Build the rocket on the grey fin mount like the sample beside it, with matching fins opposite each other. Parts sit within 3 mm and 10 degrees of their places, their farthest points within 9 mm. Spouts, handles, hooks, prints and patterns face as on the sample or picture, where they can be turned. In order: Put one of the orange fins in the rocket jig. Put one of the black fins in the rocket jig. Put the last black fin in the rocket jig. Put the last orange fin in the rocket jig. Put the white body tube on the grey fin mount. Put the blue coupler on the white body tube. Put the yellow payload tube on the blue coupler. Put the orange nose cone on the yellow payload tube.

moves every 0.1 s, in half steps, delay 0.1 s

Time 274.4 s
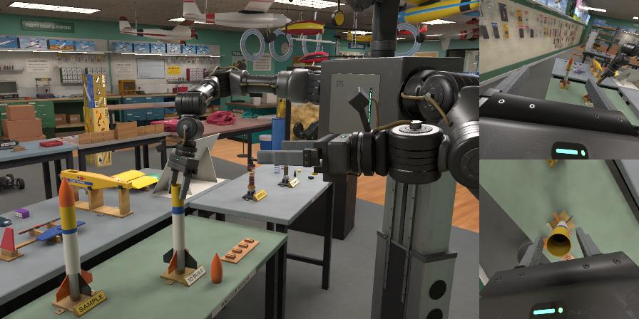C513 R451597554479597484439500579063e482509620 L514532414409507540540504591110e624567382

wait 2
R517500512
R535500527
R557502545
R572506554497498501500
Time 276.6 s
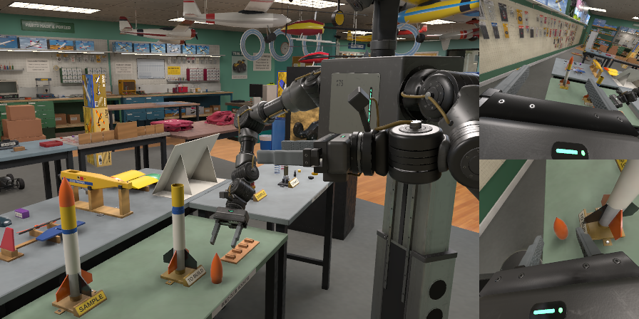C513 R487640556473562426406500535063e511548648 L514532414409507540540504591110e624567382

hold
hold
R500500500
hold
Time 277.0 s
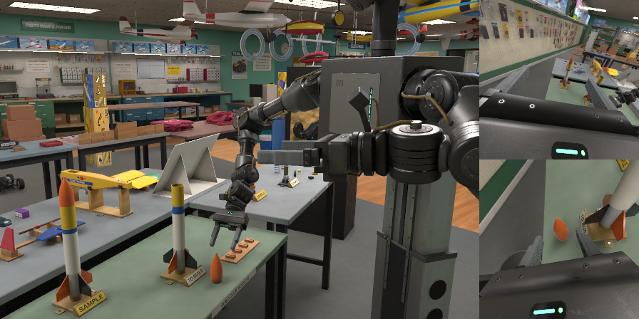C513 R486640555472562426406500535063e510549646 L514532414409507540540504591110e624567382

hold
R497510490
R492520480
R489528469
R486532466
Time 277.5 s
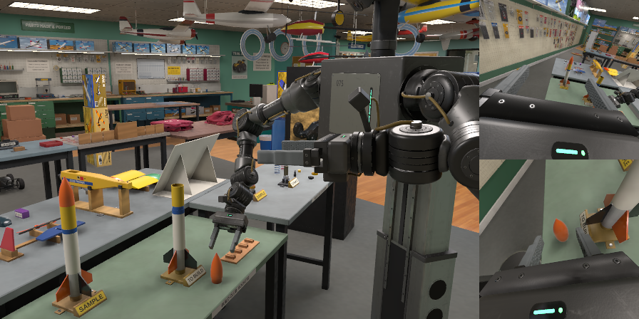C513 R486643553472562426406500535063e509551644 L514532414409507540540504591110e624567382

R489532465
R490530467
R490524473
R492518480
